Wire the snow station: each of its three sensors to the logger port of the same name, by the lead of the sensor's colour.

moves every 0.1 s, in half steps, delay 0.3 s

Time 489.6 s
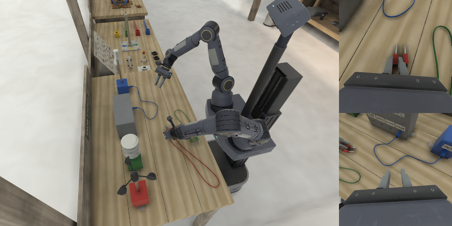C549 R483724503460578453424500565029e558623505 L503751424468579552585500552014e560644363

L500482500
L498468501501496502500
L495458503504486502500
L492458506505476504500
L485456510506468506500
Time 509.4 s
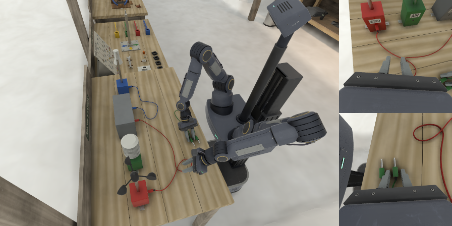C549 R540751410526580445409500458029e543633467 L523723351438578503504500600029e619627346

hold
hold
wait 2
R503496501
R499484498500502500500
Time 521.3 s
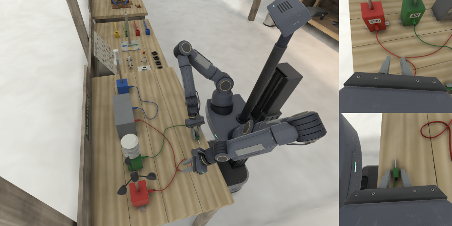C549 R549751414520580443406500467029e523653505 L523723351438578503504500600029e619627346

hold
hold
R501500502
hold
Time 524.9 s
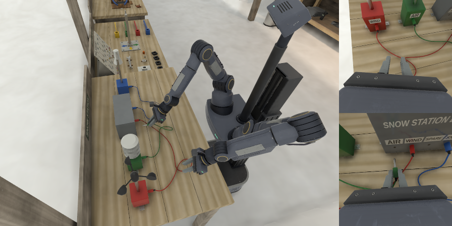C549 R472741431442580484474500596014e544631469 L523723351438578503504500600029e619627346

hold
hold
hold
hold
R490500499500502500500
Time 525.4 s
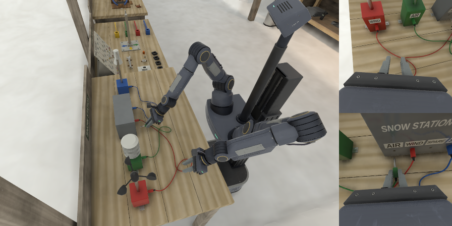C549 R469743430442580484473500596014e542634468 L523723351438578503504500600029e619627346

R479500497
R475502495
R476500497
R479498497
R483498497
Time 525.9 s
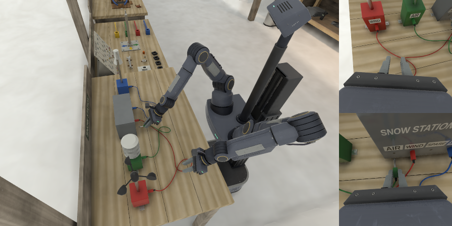C549 R466743430442580485474500597014e540635469 L523723351438578503504500600029e619627346

R482498495
R477498494
R471498493
R469498494
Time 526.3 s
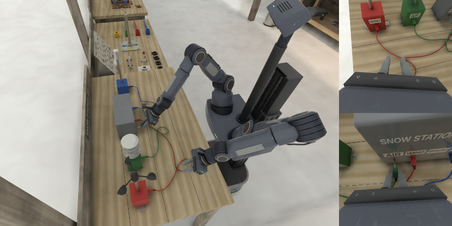C549 R462743429442580484474500597014e537637470 L523723351438578503504500600029e619627346

R468498492
R467498493499500503500
R475498495
hold
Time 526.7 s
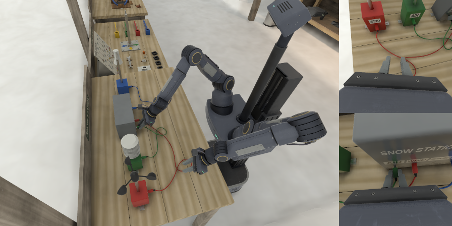C549 R457743427443581485474500597014e533641473 L523723351438578503504500600029e619627346

hold
R493498500
R502500503
R505500504
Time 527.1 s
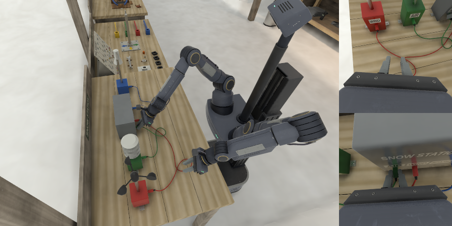C549 R455743427443581485474500597014e531642474 L523723351438578503504500600029e619627346

hold
R504498502
hold
R504498502500500500515
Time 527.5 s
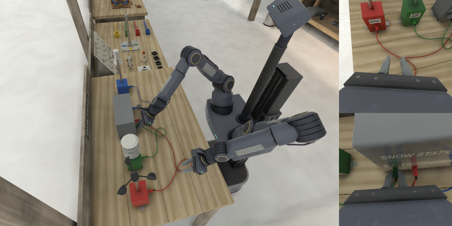C549 R455743427442580485474500597014e532641473 L523723351438578503504500600029e619627346

hold
hold
hold
hold
hold
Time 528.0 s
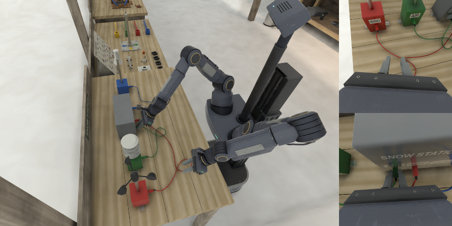C549 R455743427442580485474500597014e532641473 L523723351438578503504500600029e619627346

R504498502
R519498507
R537494511
R559488516e545464482
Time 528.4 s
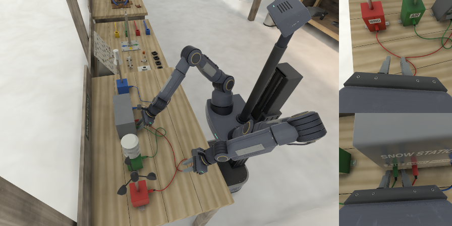C549 R456743427442580485474500597029e532641473 L523723351438578503504500600029e619627346

R574482520e558456483
R585468522
R584454525
R583442526
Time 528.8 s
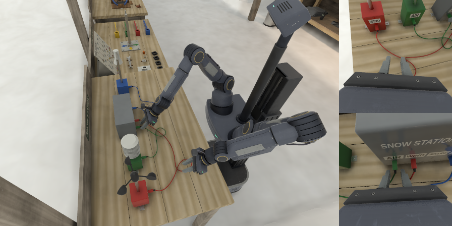C549 R462742429442580485474500597029e537637471 L523723351438578503504500600029e619627346

R579436524
R569440521
R560448518
R548460514
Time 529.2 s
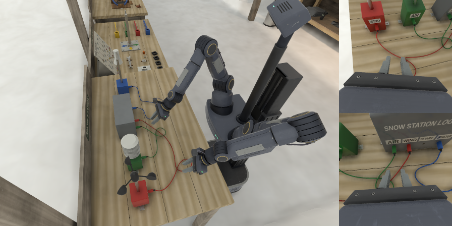C549 R480733433442580484474500597029e552626475 L523723351438578503504500600029e619627346

R533474509
R518486505
hold
R501498502
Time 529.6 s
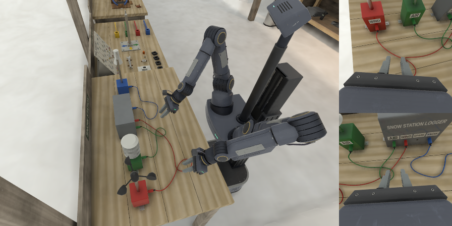C549 R492722437442580484474500597029e562620487 L523723351438578503504500600029e619627346

hold
hold
hold
hold
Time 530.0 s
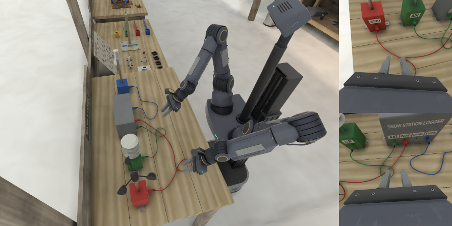C549 R494721437442580485474500597029e564619489 L523723351438578503504500600029e619627346

hold
hold
hold
hold
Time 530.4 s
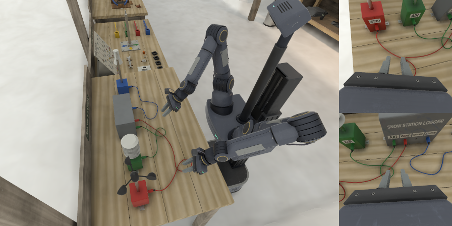C549 R494721437442580485474500597029e564619490 L523723351438578503504500600029e619627346

hold
hold
hold
hold
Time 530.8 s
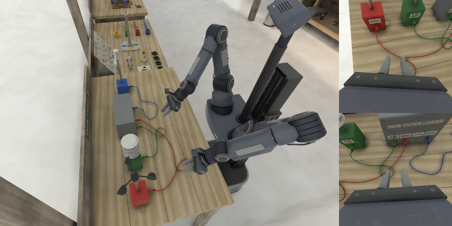C549 R494721437442580485474500597029e564619490 L523723351438578503504500600029e619627346

done
